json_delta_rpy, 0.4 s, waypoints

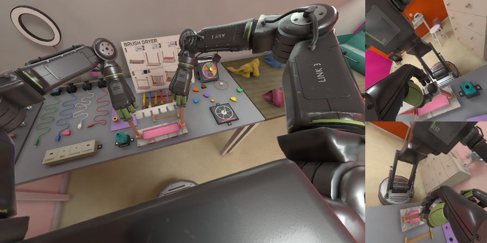R 443 -124 225, 0 -1 -100, -81 59 0, 16, tips 16 30 124, 24 60 125, 7 63 126, -10 41 60, -22 40 54. L 441 116 226, -1 -1 -100, 99 12 -1, 25, tips 14 -26 124, 24 -67 126, 6 -67 126, -10 -40 64, -22 -40 56. Base. Head -16 56. Camera 93 -20 624, 53 -15 -83, -27 -96 0

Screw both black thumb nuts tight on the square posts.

{"right": {"position": {"x": -1.1, "y": 1.0, "z": 1.5}, "rotation": {"roll": 0.2, "pitch": 0.0, "yaw": 21.8}, "grip": 0.36, "thumb": {"thumb_x": -1.5, "thumb_y": -8.9, "thumb_z": -0.2}, "index": {"index_x": 0.0, "index_y": 10.9, "index_z": 0.7}, "middle": {"middle_x": 0.0, "middle_y": 8.5, "middle_z": -0.4}, "ring": {"ring_x": 0.0, "ring_y": -1.5, "ring_z": 3.1}, "little": {"little_x": 1.0, "little_y": -1.4, "little_z": 3.1}}, "left": {"position": {"x": 1.0, "y": 2.2, "z": 0.8}, "rotation": {"roll": 0.0, "pitch": -0.3, "yaw": 30.9}, "grip": 0.36, "thumb": {"thumb_x": 1.6, "thumb_y": 4.6, "thumb_z": 0.2}, "index": {"index_x": 0.0, "index_y": -3.6, "index_z": 0.0}, "middle": {"middle_x": 0.0, "middle_y": -4.1, "middle_z": 0.2}, "ring": {"ring_x": 0.0, "ring_y": -0.1, "ring_z": 1.8}, "little": {"little_x": 0.0, "little_y": 0.0, "little_z": 2.0}}, "base": {"forward": 0.0, "left": 0.2, "turn_left": 0.0}}
